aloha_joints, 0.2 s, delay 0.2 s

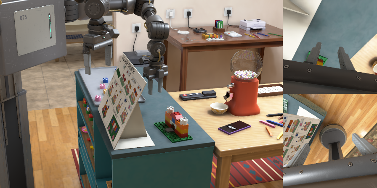R joints 141 -2 -131 108 -36 37 -161, 455 -38 363, 0 0 -100, 0 -100 0, 110. L joints 94 62 -116 110 -69 -6 113, 433 433 116, 0 1 -100, 41 91 1, 44. Torso joints 780. Base. Camera 1295 -1184 803, -47 81 -36, 86 51 2
[1.648, 1.074, -2.016, 1.926, -1.209, -0.097, 1.981, 0.40, 2.455, -0.026, -2.282, 1.886, -0.624, 0.646, -2.810, 1.00, 0.780, 0.000, 0.000, 0.000]

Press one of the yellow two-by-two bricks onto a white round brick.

[1.631, 1.392, -2.030, 2.116, -1.223, -0.197, 1.796, 0.40, 2.455, -0.026, -2.282, 1.887, -0.624, 0.646, -2.810, 1.00, 0.780, 0.000, 0.000, 0.000]
